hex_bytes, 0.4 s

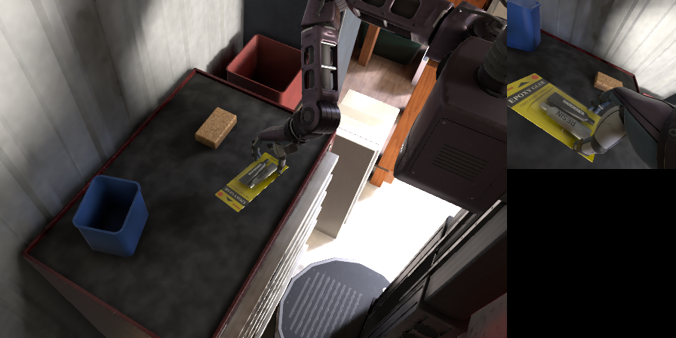R 65 830 585, -8 97 -25, -74 11 66, 53, tips 13 6 105, 20 68 105, 6 73 105, -8 34 50, -18 33 45. Camera 902, 3 83 56, 100 -4 0

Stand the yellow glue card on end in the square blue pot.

A5A82A5B1B3DA89C768728008008008008008008008008008018057EE7FB80D7EC
